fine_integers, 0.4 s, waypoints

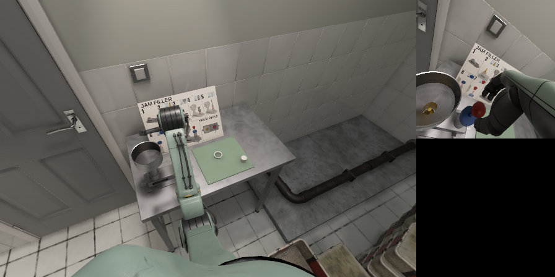R 365 535 250, 0 1 -100, 60 80 0, 56, tips 19 18 148, 31 94 150, 8 94 150, -13 49 79. Base. Head 45 48. Camera 86 56 853, 48 47 -74, 70 -71 0
36482,53496,24953,-9877,-29749,-117,5644,1925,1847,14847,3059,9380,14974,803,9423,14951,-1335,4886,7926,0,0,0,7788,8367

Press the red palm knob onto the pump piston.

43562,50749,28417,-9884,-29745,-105,6016,1927,1629,14846,3056,9582,14973,798,9616,14945,-1332,4883,7852,-4,-1,0,7771,8367
